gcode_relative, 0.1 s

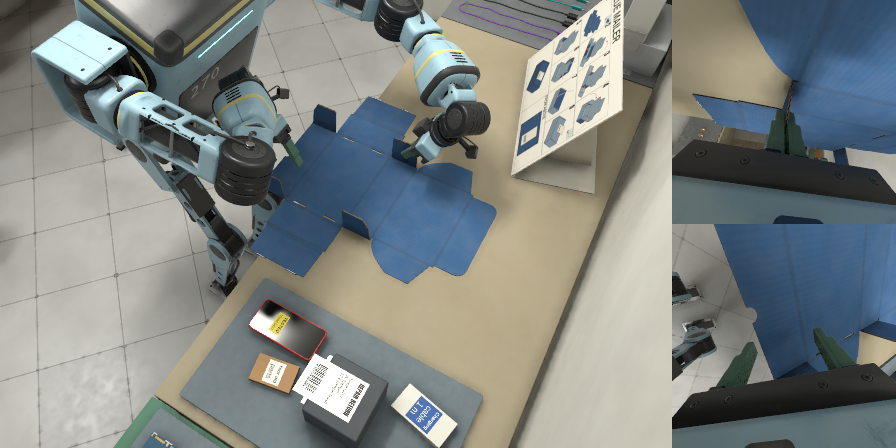R 275 -18 35, 46 2 -89, 89 4 46, 79. L 514 154 45, -56 -4 -82, 5 -100 2, 2. Base. Camera 865 -653 1072, -31 44 -84, 83 55 -2

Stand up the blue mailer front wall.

T1 G91 G1 X4.2 Y1.6 Z-10.2 A0.0 B-0.1 C-0.6 S79.4
T2 G91 G1 X0.0 Y0.0 Z0.0 A0.0 B0.0 C0.0 S0.0
